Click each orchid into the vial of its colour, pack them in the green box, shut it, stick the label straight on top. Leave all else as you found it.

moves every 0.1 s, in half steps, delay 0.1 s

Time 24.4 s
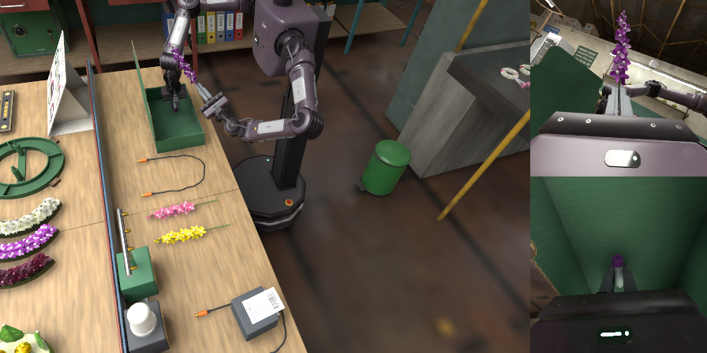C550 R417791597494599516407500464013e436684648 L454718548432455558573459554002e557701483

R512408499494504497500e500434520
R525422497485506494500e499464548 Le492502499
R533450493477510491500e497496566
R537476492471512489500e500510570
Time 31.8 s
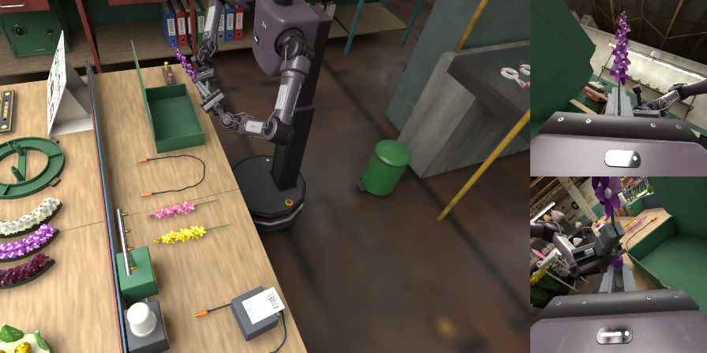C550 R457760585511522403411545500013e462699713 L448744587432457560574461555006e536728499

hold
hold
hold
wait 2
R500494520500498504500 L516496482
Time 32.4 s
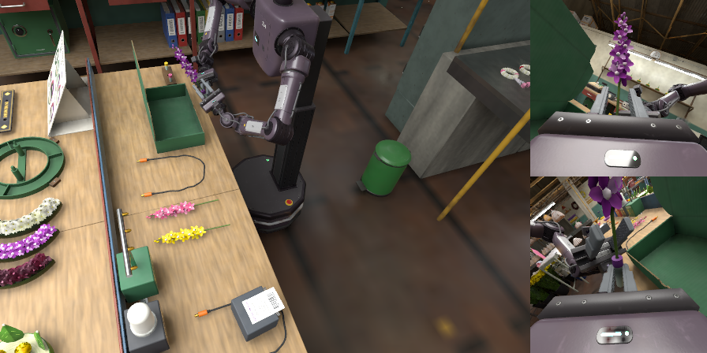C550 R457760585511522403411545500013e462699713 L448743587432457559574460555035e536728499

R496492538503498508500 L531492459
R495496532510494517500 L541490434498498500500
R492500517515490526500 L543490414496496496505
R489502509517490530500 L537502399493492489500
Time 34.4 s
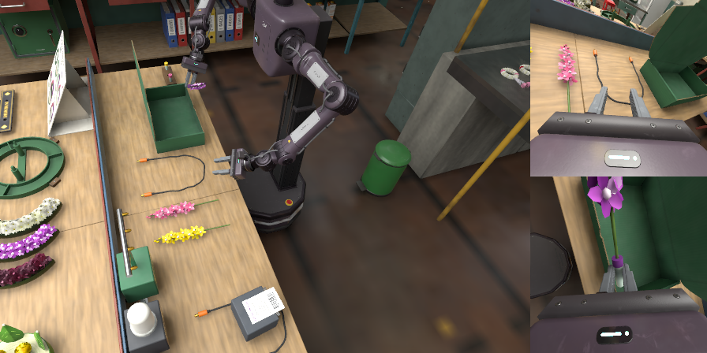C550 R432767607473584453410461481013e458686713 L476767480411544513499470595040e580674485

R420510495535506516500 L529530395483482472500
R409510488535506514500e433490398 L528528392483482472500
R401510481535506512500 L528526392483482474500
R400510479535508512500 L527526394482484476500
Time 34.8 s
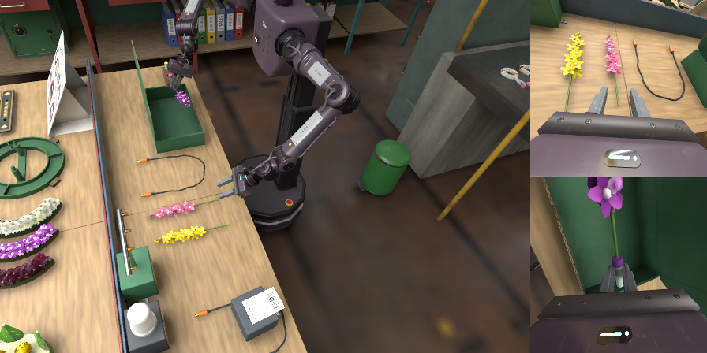C550 R413769604462590477414456474013e445685695 L483774456422563495481484597040e581673486

R404516480533508510500 L529526401484484476500
R421536485527506507500 L525518420488486481500
R443554492519504506500 L518510446491490487500
R468568499510502505500 L511502473495494493500
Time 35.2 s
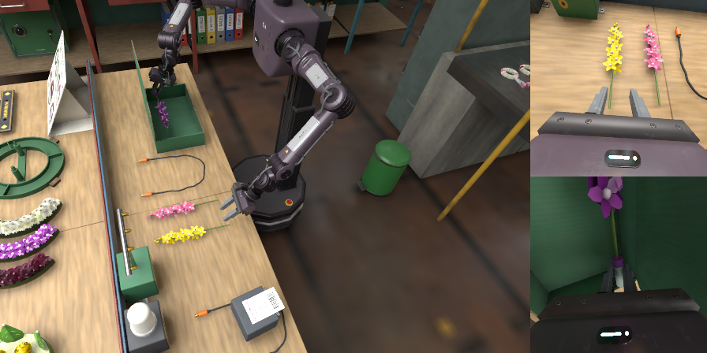C550 R393775599455589501415458468013e436685671 L488780435434573480469498595040e578676484

R488572501502500502500
R500566504500500500500
R502554504500500500517
R502530502
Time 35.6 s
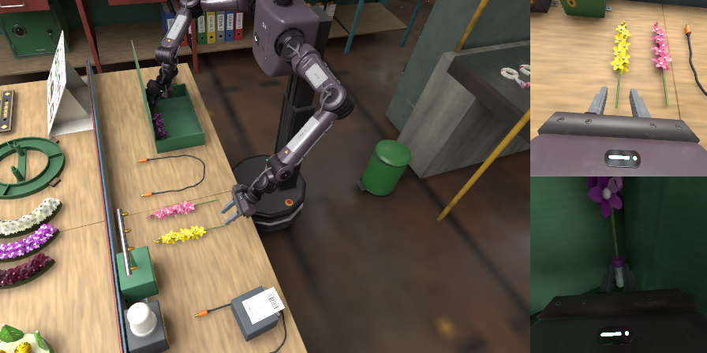C550 R390790599454589504416458467013e436692662 L489780433436574478467500595040e577676484

hold
hold
hold
hold
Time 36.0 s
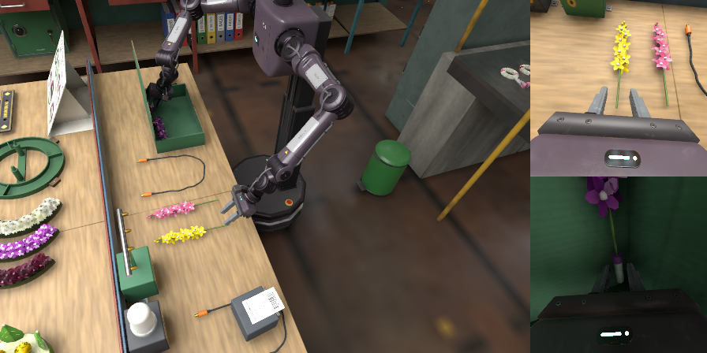C550 R390792599454589504416458467030e437694661 L489780433436574478467500595040e577676484

R502500502
hold
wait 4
R501498506 L501496506
hold
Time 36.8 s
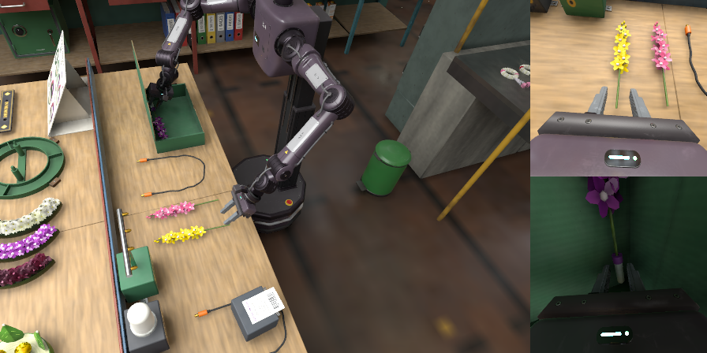C550 R390792599454589504416458467030e437694661 L489780433436574478467500595040e577676484

hold
L500498502
hold
R502494502
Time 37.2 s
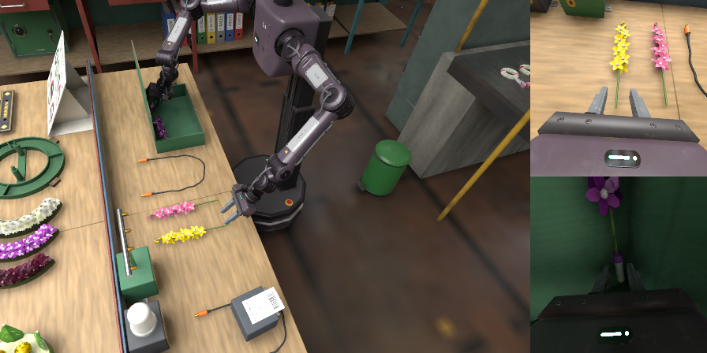C550 R390792599454589504416458467030e437694662 L489780433436574478467500595040e577676484

R504476502
R506450503
R512422505498500500500
R517406514494502499500
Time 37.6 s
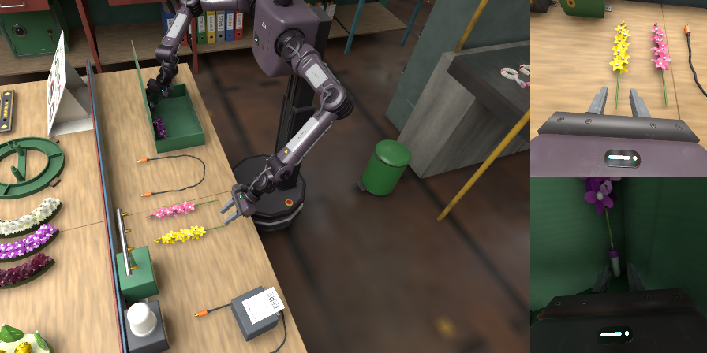C550 R391785599454589504416458467030e436692663 L489780433436574478467500595040e577676484

R528416539486508500500
R541436565478512500510
R548468582472514501500
R547492588468516501500
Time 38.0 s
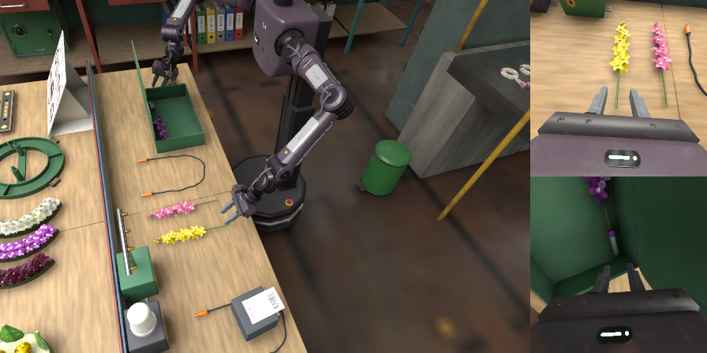C550 R397768609454588495414454478030e438684680 L489780433436574478468500595040e577676484

R545506583466516500500
R540508575466516502500
R532508562466516502500
R523506551466514502500
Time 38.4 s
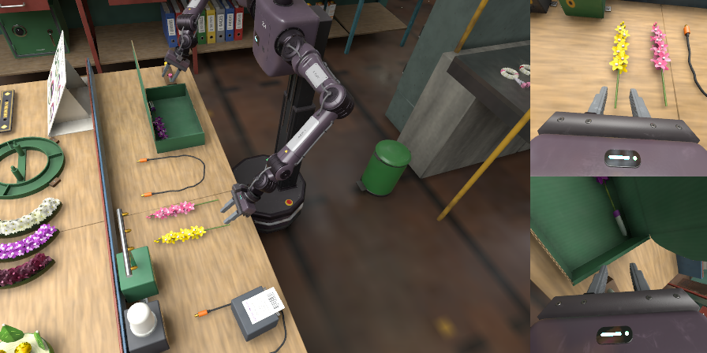C550 R407769626451584479413450502040e454685709 L489780434436574478468500595040e577677484

R514508542466514502500
R508506535465516504500
R505506531465516504500
R503504528465514504500
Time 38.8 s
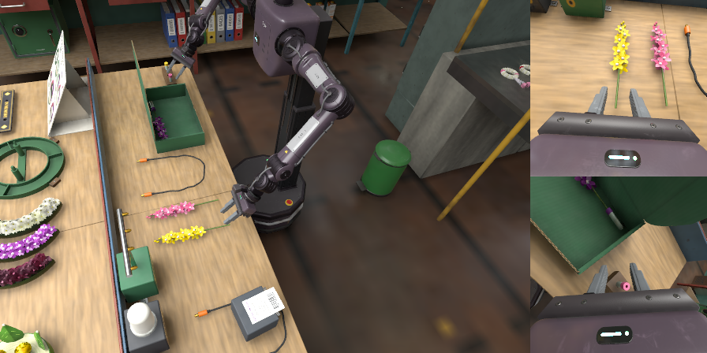C550 R409771635446576464416452525040e472684724 L489780434436574478467500595040e577677484

R505504529465514504500
R505504529463514504500
R505504531463516504500
R505504531465516504500 L502498502
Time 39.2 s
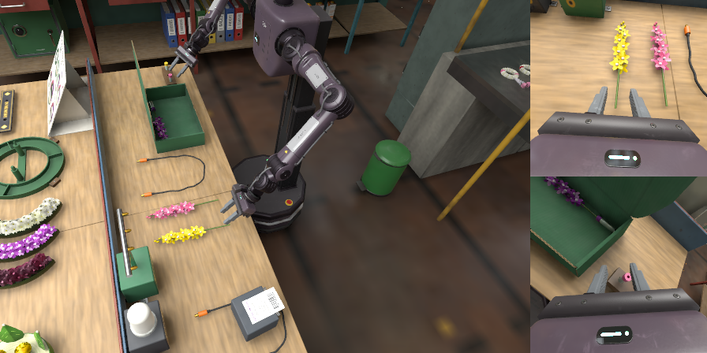C550 R410772641439563451421460546040e480682728 L489780434436574478467500595040e577677484

R503504532465514504500
R502506536465514504500
R499508544465516504500
R498512554465516506500
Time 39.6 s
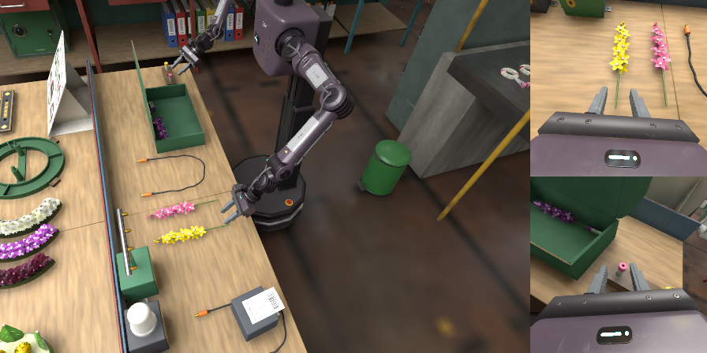C550 R410773649432547444428472564040e482682729 L489780434436574478467500595040e577677484

R495518568465514506500
R489522579465514506500
R486526589467514507500
R486526593469512507500
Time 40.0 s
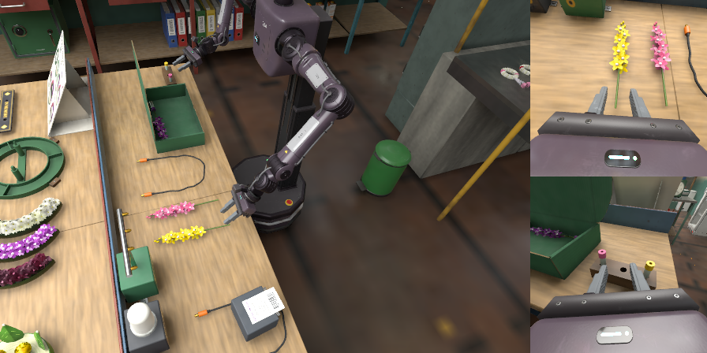C550 R408778664424529442437489577040e478687727 L489780434436574478467500595040e577677484

R488520577475508505500e486554480
R490516555483506504500e499544488
R495508532492504501500
hold
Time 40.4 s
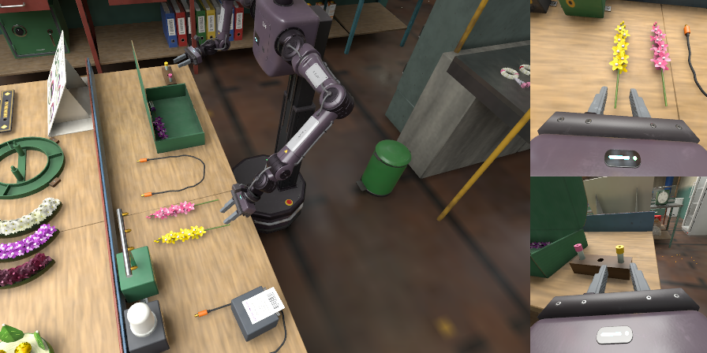C550 R406783679421518442441500581040e475698723 L489780434436574478467500595040e577677484

hold
hold
hold
hold
R487502491 L488514497500502498500
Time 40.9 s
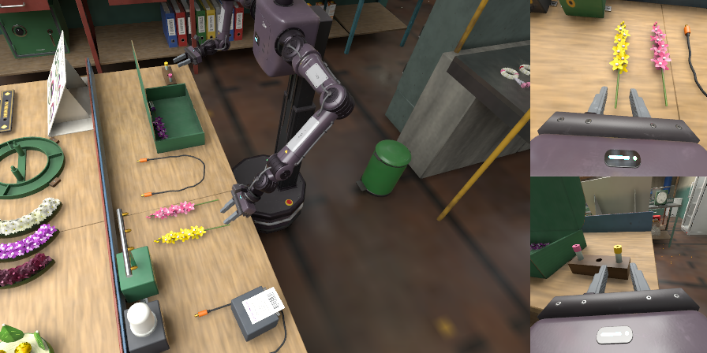C550 R406783680420518442441500581040e475699723 L489780434436574478467500595040e577677484

R470504479500502502500 L473534489
R455506467 L458550483500502500500
R450508464 L452558481500502500500
R457508469 L459548486
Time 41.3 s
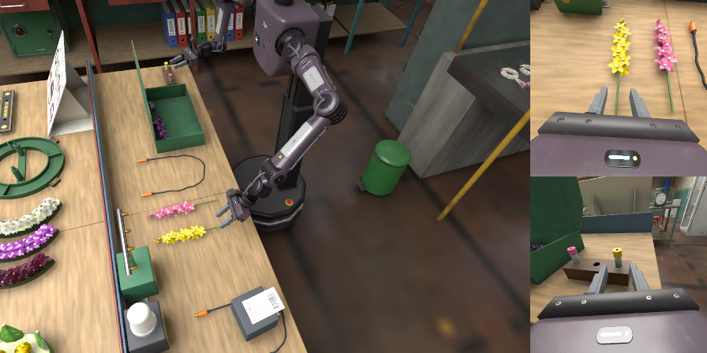C550 R400784675420517443442500582040e473701721 L483787431436574479469500595040e571684482

R470506481 L473532493
R489502493 L490512499498500500500
R500498500 L500500502
hold
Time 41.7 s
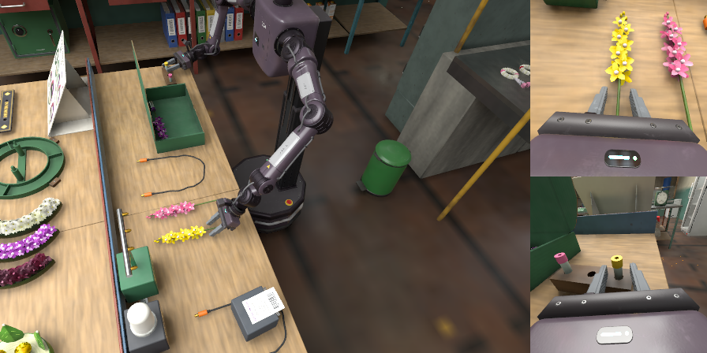C550 R392785670420517443442500582040e471703718 L476795429436574480470500595040e564692481

R502498500500500500460 L502498500500500500460
R500500500
hold
hold
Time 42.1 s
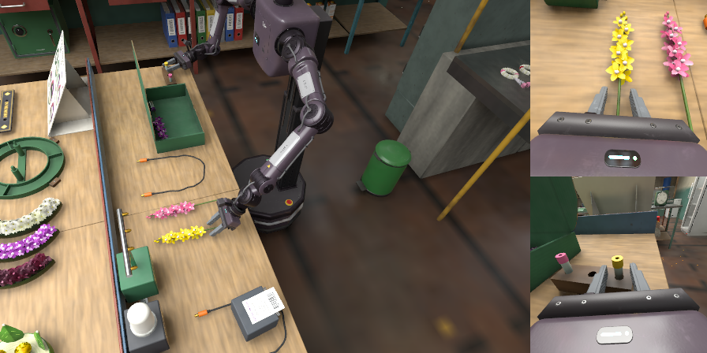C550 R392785670420517443442500582036e471703718 L476795429436574480470500595039e563692481

L502498502
hold
hold
hold
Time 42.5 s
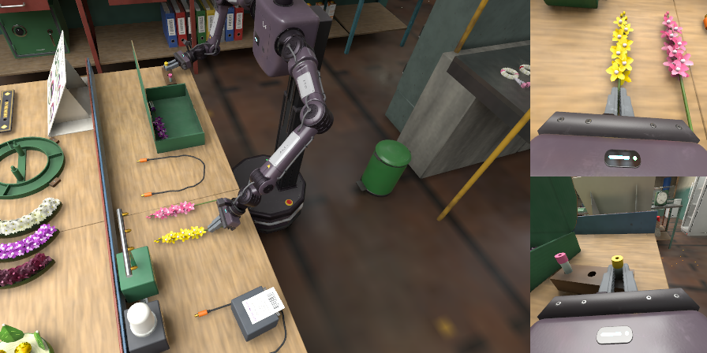C550 R392785670420517443442500582014e471703718 L476795429436574480470500595003e563692481

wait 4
L502500500
hold
L502500500
hold
hold
R502486498 L502478500
R502470498 L501456506502500500500
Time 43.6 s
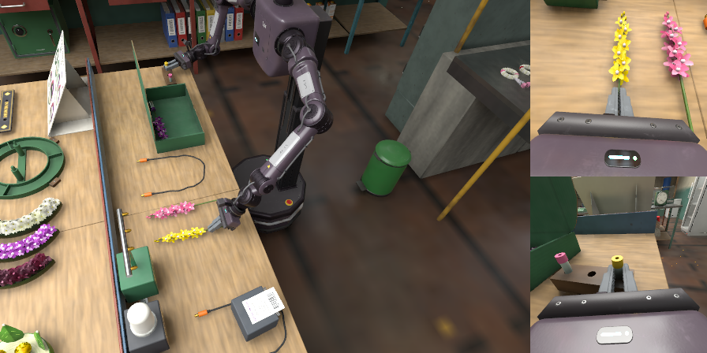C550 R392785670420517443442500582014e471703718 L476795429437575480470500595002e563692481

R502454500 L496440534505504507500
R506444499498498500500 L493440568511510513500
R516446480496494500500 L490452591514514520500
R530458461496490498500 L487466603516516522500
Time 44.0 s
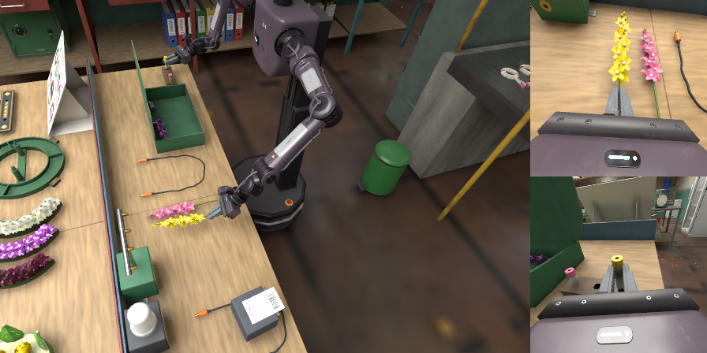C550 R393775669420517442441501581014e473696722 L475782439431571487474493596002e570685482

R538478446494488495500 L486472607518518522500
R543494438494486495500 L486470607520518522500
R545502436494484495500 L486466607520518522500
R545502436494484495500 L488464609518518524500
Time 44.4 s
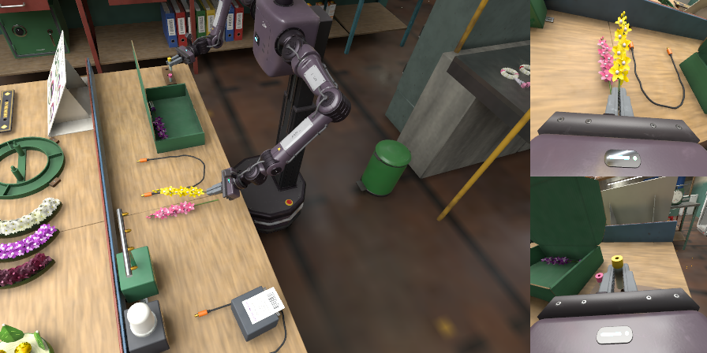C550 R402771657427517434434506575014e476691725 L471776462419559505489477597002e575680483

R547498437494486495500 L489462605518518524500
R549492439494484495500 L489460605520518524500
R549486441494482495500 L489458603522518524500
R548478443495482493500 L491458602522518524500
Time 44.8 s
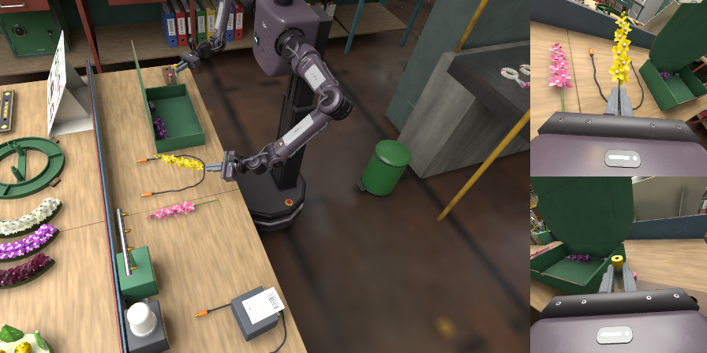C550 R412770643436517425426511566014e475692724 L468767486412541524508463593002e576678484

R548470447497484494500 L491456600520518524500
R548462449497482494500 L492454598520518524500
R548460451497480492500 L490454597522518524500
R548464451497480492500 L487454599522518524500
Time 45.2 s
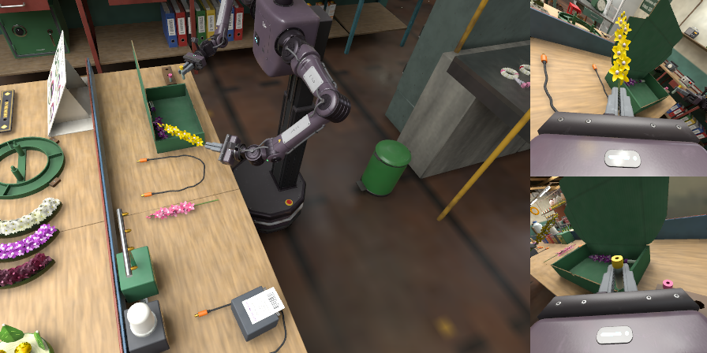C550 R422763630447518417418517555014e477689726 L466758508411520541528453584002e575681483

R548470447497480492500 L485456601520518524500
R548476443499478490500 L481456601520518522500e466542496
R549488441499476490500 L479456598520516522500
R547496441499476490500 L476454596518516522500
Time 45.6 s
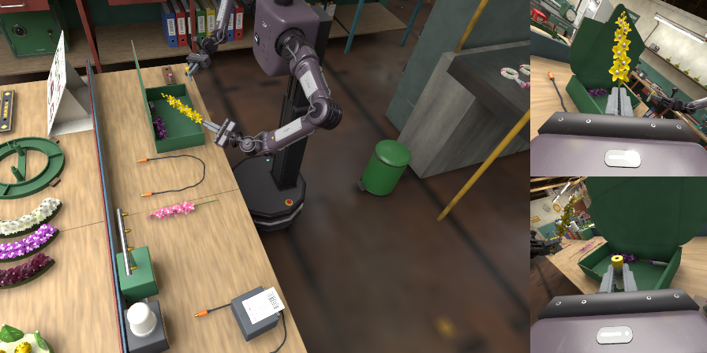C550 R433757618463520409412524541014e479686727 L461748530416497554547447570002e569689482

R545500440499476488500e473514485 L474458596518516520500
R543502440499476488500 L470458595516514520500
R543504440499478490500 L468460593516512520500
R545506440499478488500 L466460591516514520500
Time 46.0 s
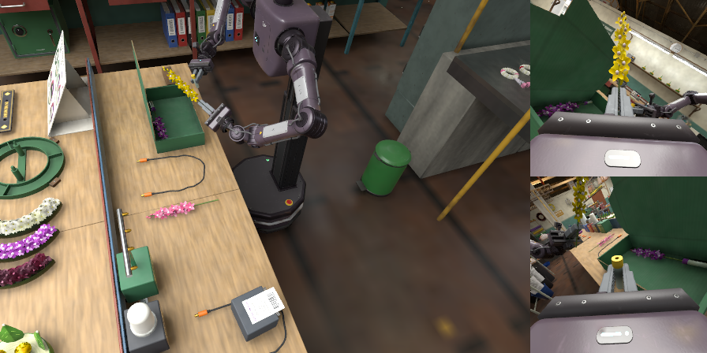C550 R442758604482522404409532525014e474689724 L454739551425476561563447557002e560701483

R543504440499476488500 L464462589516514518500e431560525
R542504442499476490500 L460462590516512518500e424558530
R540506446499480490500 L460464588514512518500
R537504452499482490500 L463466583512512515500
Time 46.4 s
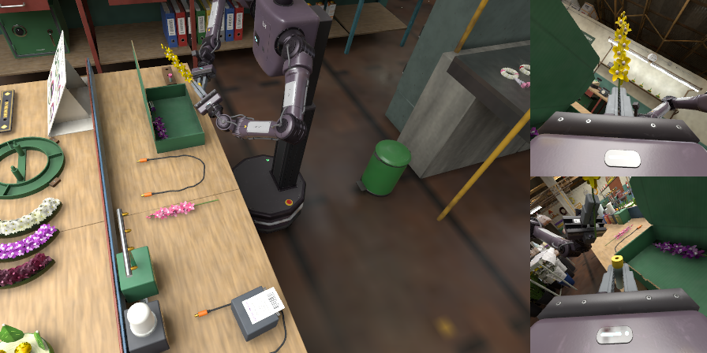C550 R452759591501522402409540508014e466694718 L445730571436458564576451544002e545714488

R530502463499484494500 L473472565511508513500
R523500474500490496500 L481478546509506509500
R513498487500494498500 L491488523
R505498494500498500500 L501496506
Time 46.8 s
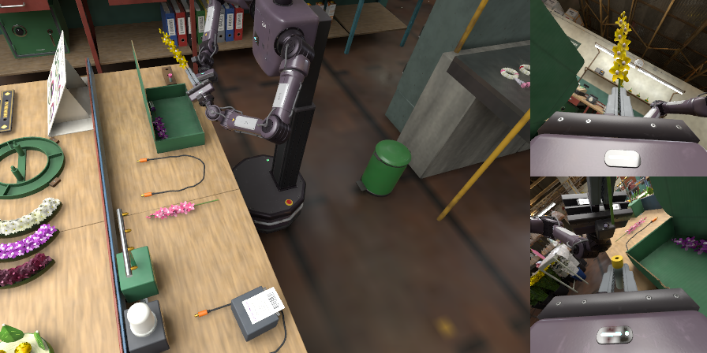C550 R457760584511521403411545499014e461698712 L439725584444448564582455535002e533724497

hold
L504500498500500502500
hold
hold
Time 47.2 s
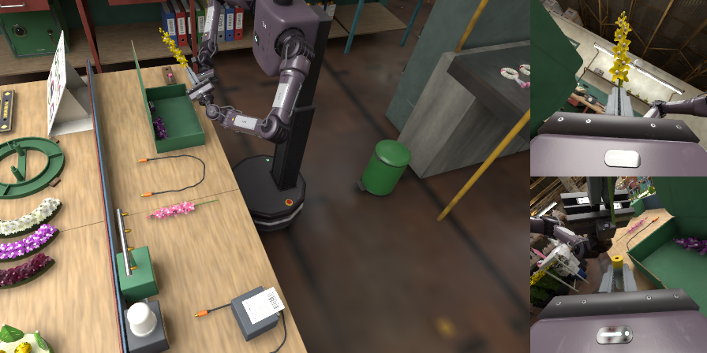C550 R457760584512521403411545499014e460699712 L439725584444448565582456535002e532724497

hold
hold
R504498500
L504500498
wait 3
L512514501
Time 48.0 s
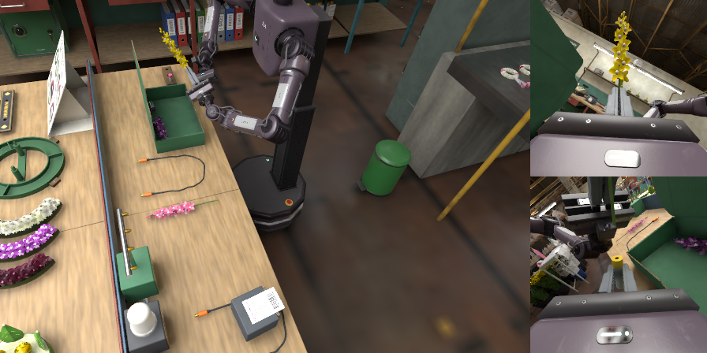C550 R457760584512521403411545499014e460698712 L439725584444448565582456535002e532724497

L522530504
L523536507
L522532504
L514520501
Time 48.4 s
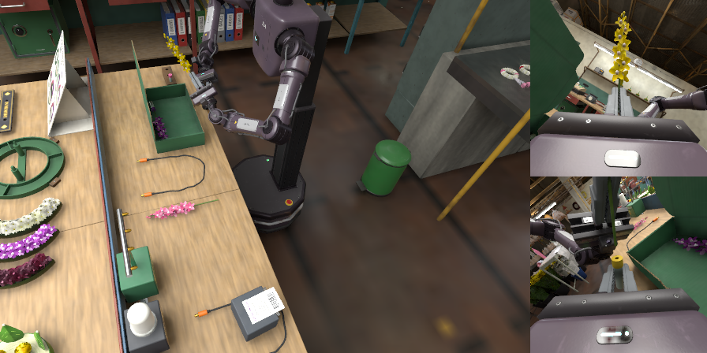C550 R457760584512521403411545499014e460698712 L443732585444448565582456535002e534726498

hold
hold
hold
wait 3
L506506501498500500500
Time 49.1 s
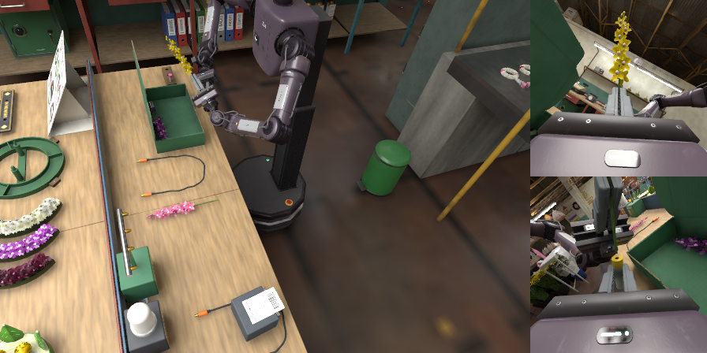C550 R457760584512521403411545499014e460698712 L444733585444448565582456535002e534727499

L510514501498502500500
L514520501498502500500
L518526502
L520532502
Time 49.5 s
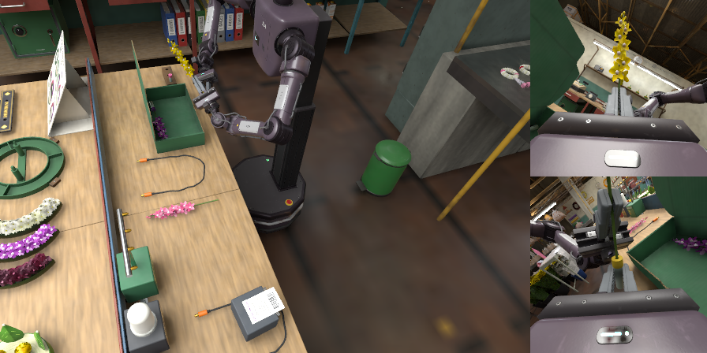C550 R457760584512521403411545499014e460698712 L446737586445449566583456535002e535728499

L520536502
L518532502
L516526502
L516526504
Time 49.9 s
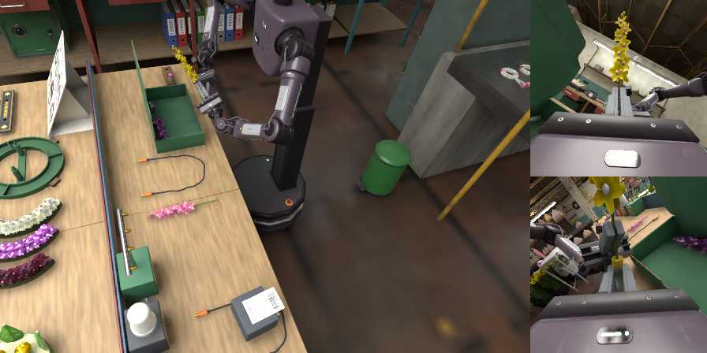C550 R458761584512522403411545499014e460699712 L449744586445448565583456535002e537731502

L518528502
L516526502
hold
hold
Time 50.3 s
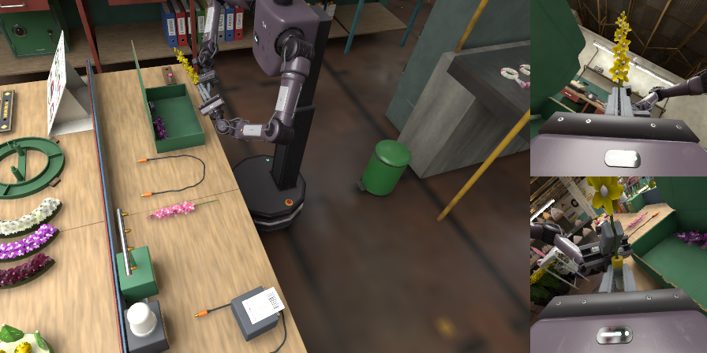C550 R459762584513523404411546499014e460699712 L450746587445447564583457535002e537733504

L506508501
L500498500
L498492498
L498488498498502498533
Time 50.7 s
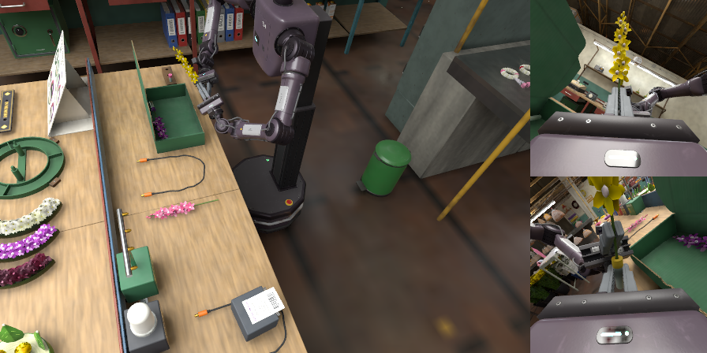C550 R458761584512522403411545499014e460699712 L449744586445448565583456535002e537732503

L498492498
L500496500
hold
hold
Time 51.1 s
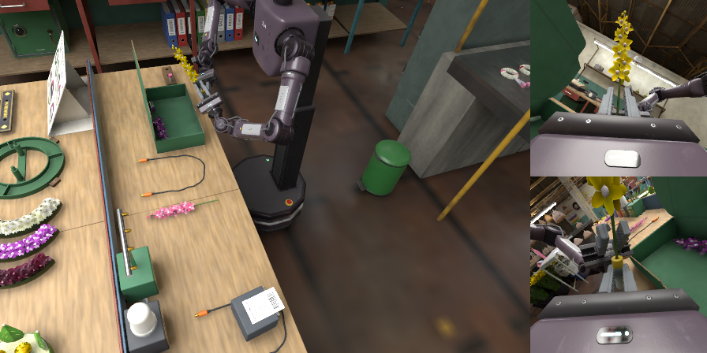C550 R457760584512521403411545499014e460698712 L448743586445449566583456535025e537731502

hold
hold
hold
R494496519502500500500 L510496479
R480496538508502503500 L519494454e517480476
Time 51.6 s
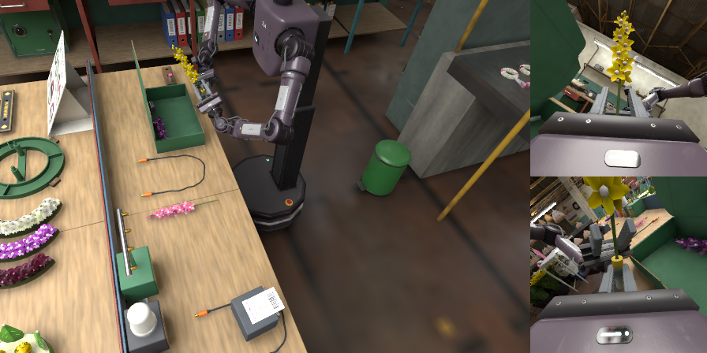C550 R457760584512521403411545499014e460698712 L449743586445449566583456535035e537731502

R454504533519504506500 L528494429498498498500
R434512519529504507500 L532496411494496495505
R430514513535502510500e481470492 L526508404489490489500
R442514512537500512500 L518520407486484482500
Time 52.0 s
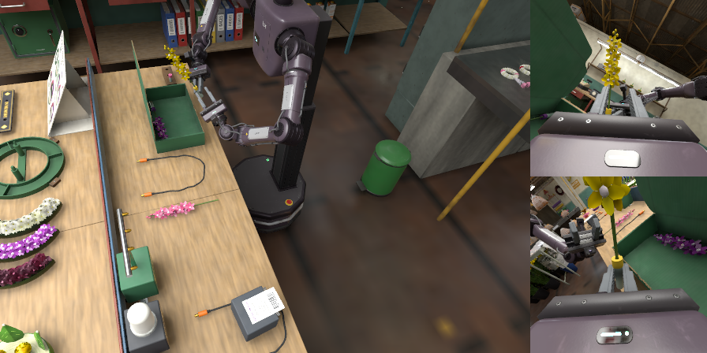C550 R445761591508537408409540508014e462693715 L454743569441453566580454539035e544724494

R461512512537496514500 L515526413484482478500
R481510512535490514500 L515526421482482476500
R489508511533488514500 L512528427480480476500
R489508511533488514500 L512526427480480476500
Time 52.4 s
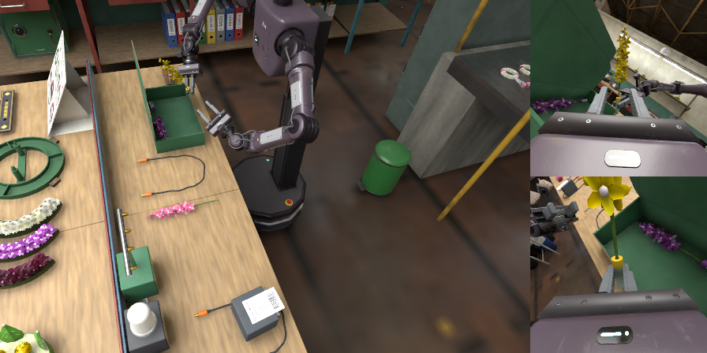C550 R437764593507562422405527513014e458688712 L457749550426473561565447555040e556711486

R489508513533488514500 L512526427480482476500
R491506513533488514500 L510526429480482476500
R489506511533488514500 L512528429480480476500
R489506513533488514500 L514526427480480476500
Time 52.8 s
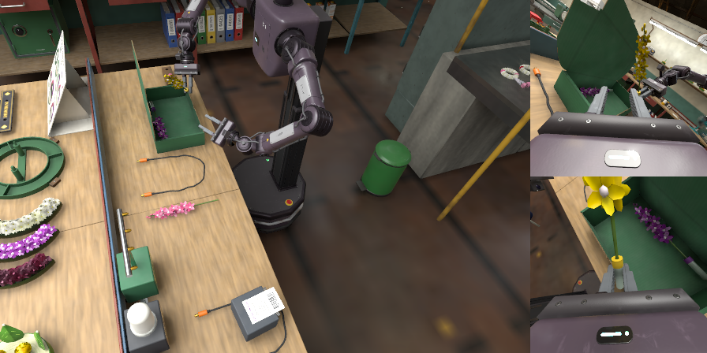C550 R435766596506580440401514509014e452684706 L459755534415497552545446571040e564698483

R488506515533488514500 L514526429480482476500
R486506515533486514500 L514526429480482476500
R480506514533486514500 L514526429480480476500
R474506513533486516500e467472434 L514524429480480476500e510480501
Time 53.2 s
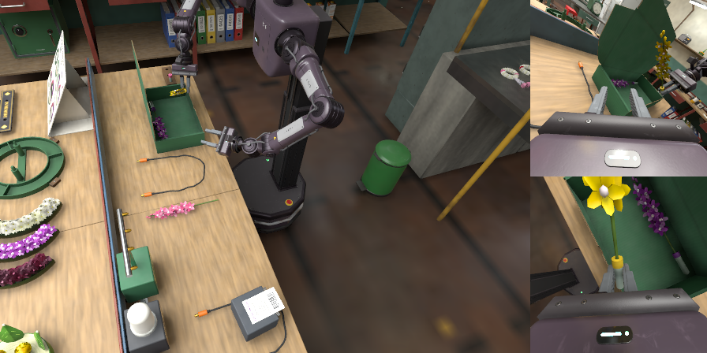C550 R431768598502593463400502501014e444680696 L462761517410521537524451584040e571687482

R466506514530486517500 L514524429480482476500
R458506516530484517500 L516524427481480474500
R450508515528484517500 L518524427481480474500
R442510516528482517500 L518524427480482476500
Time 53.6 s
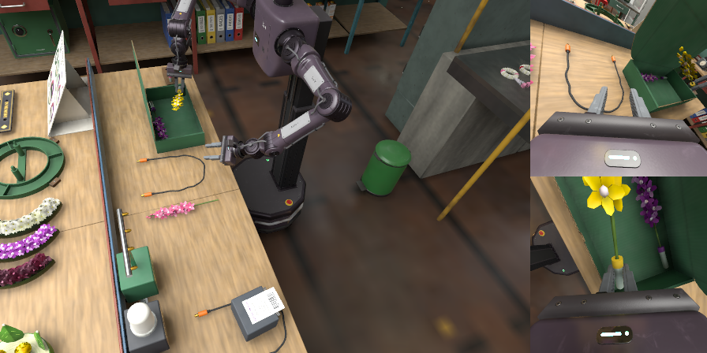C550 R422770601492599485401490488014e438675682 L466767501411542519502462592040e576680483

R438510515526482517500 L518524426480482476500
R436516515526482519500 L518524424480480476500
R442536512522484516500 L520524424480480476500
R455556511517486512500 L520522424481480474500
